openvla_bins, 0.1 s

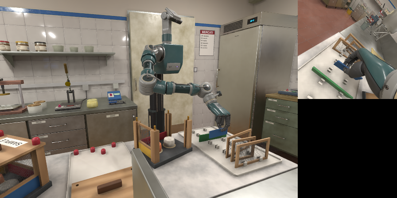R 382 154 812, 5 99 14, 47 10 -88, 1, tips 15 38 124, 23 55 125, 6 54 125, -10 42 57, -22 41 52. Base. Camera 406, -2 -98 -19

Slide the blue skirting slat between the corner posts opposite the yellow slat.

128 119 126 128 123 127 0 128 128 128 128 128 128 128 128 128 128 128 128 128 128 128 128 128 128
